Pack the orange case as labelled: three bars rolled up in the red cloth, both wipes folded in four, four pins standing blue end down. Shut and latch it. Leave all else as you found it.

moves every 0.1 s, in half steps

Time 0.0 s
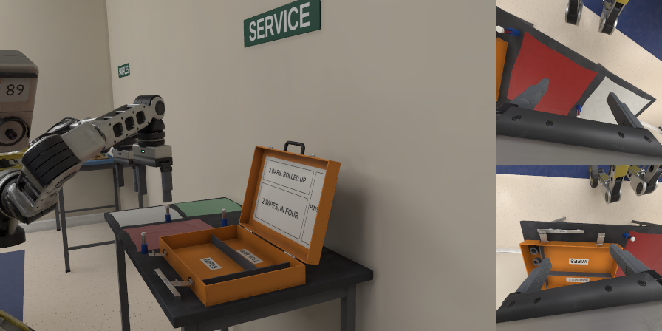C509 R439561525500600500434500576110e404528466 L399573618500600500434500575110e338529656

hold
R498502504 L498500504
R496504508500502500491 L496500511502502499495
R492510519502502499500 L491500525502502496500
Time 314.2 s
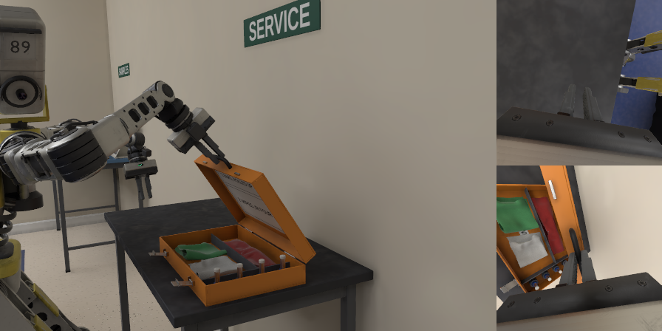C509 R478540537560574530567433532010e419524458 L407588642523592469409509459016e327531686

R457536475491500515500 L506500452503500490500
R457538475491500515500 L507500451503500490497
R460542475491502515500 L507502451503500490500
R463544476491502515500 L507502451503500490500e525496496
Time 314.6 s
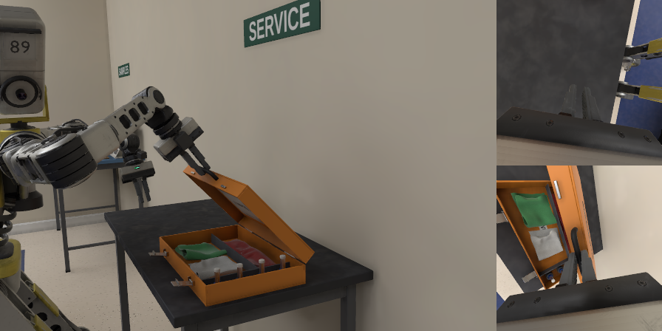C509 R469547533553581527573441535010e415527454 L408588632530591471410516459013e331531686

R464546477491500515500 L507502451501500492500e525492496
R464548477490500516500 L506502449501500492497
R467550478490500516500 L507500451503500490500
R471550480491502515500 L508500453503500490500
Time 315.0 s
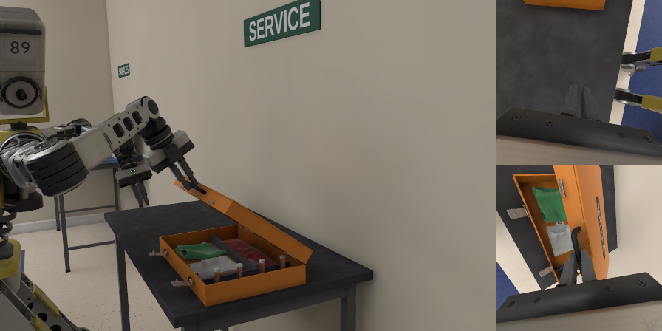C509 R461556529545586523578450538010e412529452 L409588621536589472411523460010e337530685

R471554480491502515500 L507502451504500492500
R472554481491500515500 L506502449504500492500
R475556481490500516500 L506502449503500490500
R476556483491502515500 L506502449503500490497
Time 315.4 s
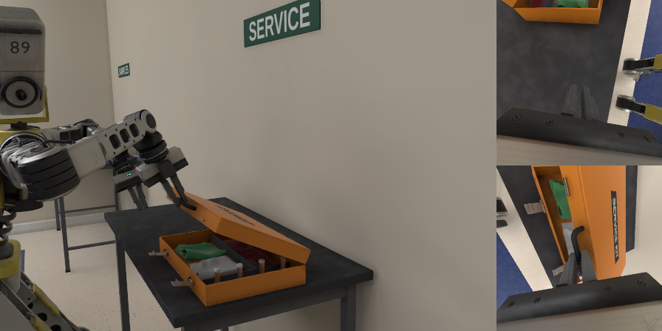C509 R455566526536591519582460540010e409531450 L411589610542587475413530460010e346531682

R479558483491502515500 L507502451503500490500
R480558485491500515500 L507502451503500490500
R483558485491500515500 L507502451503500490500
R484560487491502515500 L507502451503500490500e550504470
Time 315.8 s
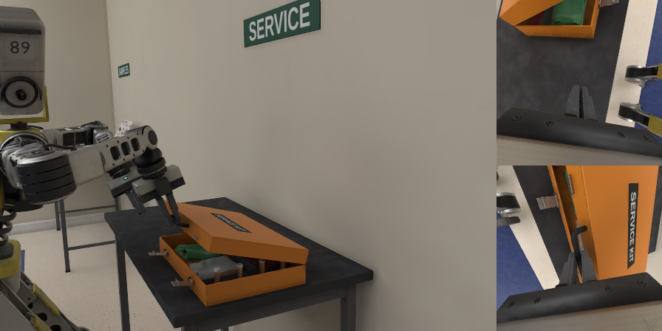C509 R450578523527595514586470542010e408533449 L412589600548585476416537461003e356533678

R489556489492502512500 L506502452503500490500
R490550490492502512500 L507502454503500490497
R493544491493500511500 L507502454502500493500
R494540492495500509500 L508502455502498493500
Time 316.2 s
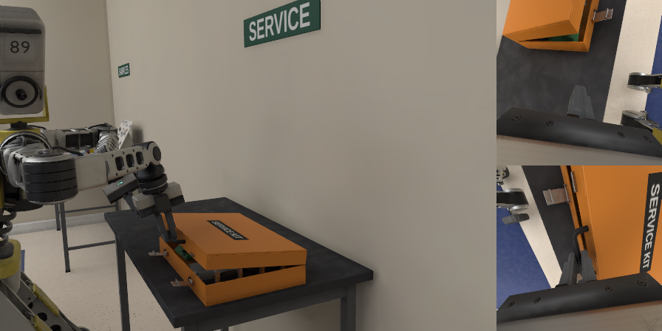C509 R447588522520598510588478543010e410533450 L414590590553582478418543461000e366535671

R497534492496502508500 L506502462502498493500
R498528494496502508500 L505500471502500493500
R499522496495502507500 L502500480
R501518494 L501500489
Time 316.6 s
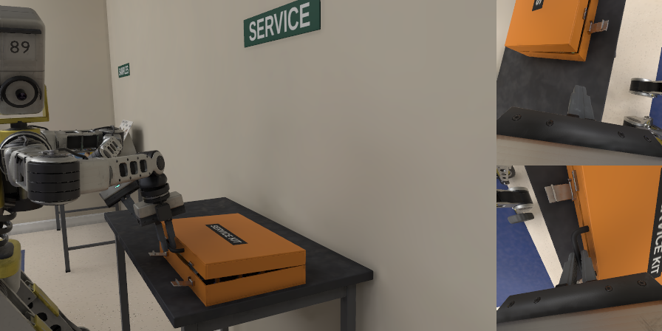C509 R447593522515599508589483543010e411534451 L415590583557580480421547462000e373537665

R501512494 L501500494
hold
hold
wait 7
R502506496
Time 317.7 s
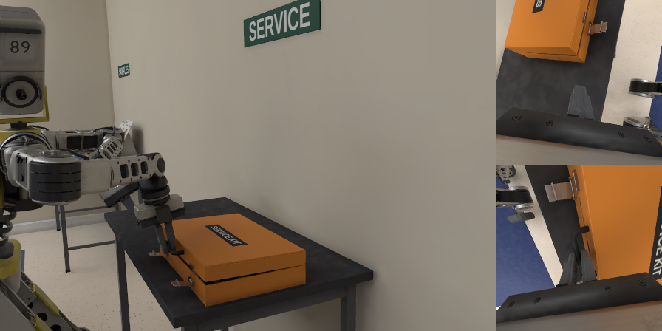C509 R446594522515599508589483543010e411534451 L415590582557580479420547462000e373537664

R502508496
R502510496
R501510494
hold
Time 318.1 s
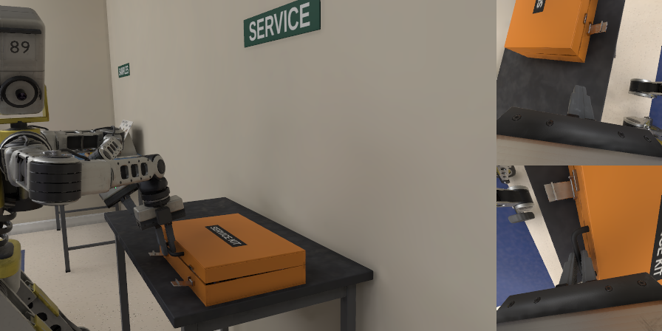C509 R446595522515599508589483543010e411534451 L415590582557580479420547462000e373537664

R503508495
R503510495
hold
R503506495
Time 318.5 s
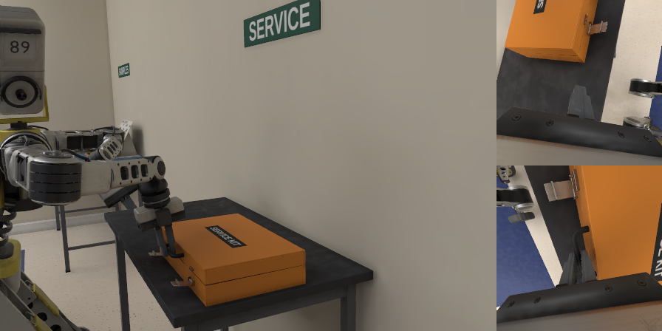C509 R446596522515599508589484543010e411534451 L415590582557580479420547462000e373537664

hold
hold
R500494500500500500500
hold
hold
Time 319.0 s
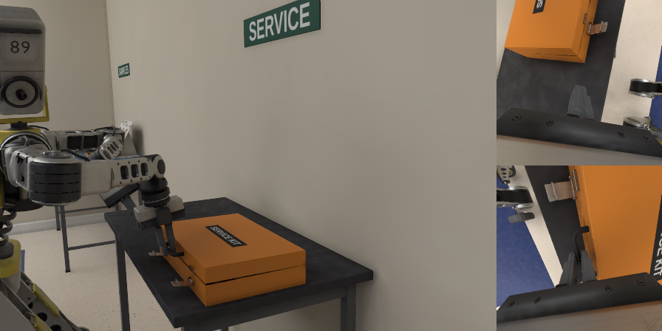C509 R446595522515599508589483543010e411534451 L415590582557580479420547462000e373537664

hold
R500502497500500500509
R502512496498500501500
R503516495
R502512499
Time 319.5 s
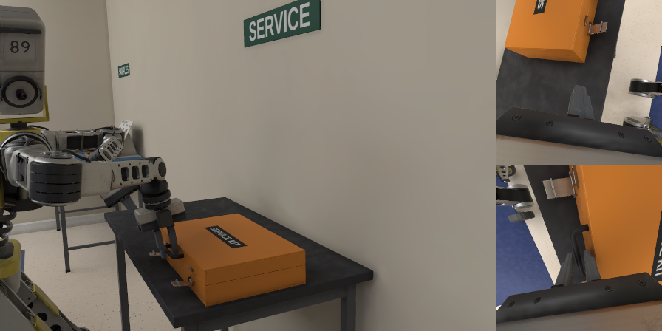C509 R447597521514599507589484543019e411535451 L415590582557580479420547462000e373537664

R500502500500502500500
R499498498 L502502496500500497500
R499494498 L504504489
R499486498 L504506476502500499500
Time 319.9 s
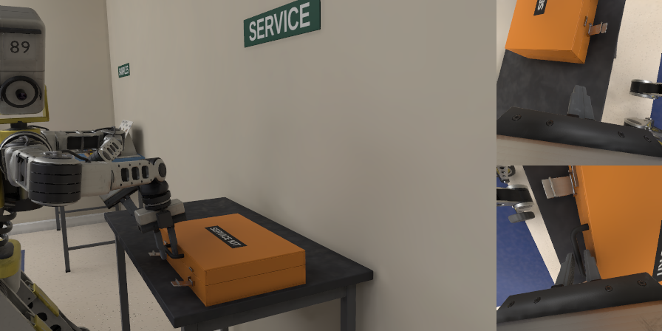C509 R447596521514599507589484543019e411535451 L415590581558579480421548462000e374537663

R496480498 L507508464502500496500
R495478491500500497500 L510512454502500496500
R498480481502500493495 L509514450502500496500
R500484467506500488500 L509516447503500495500
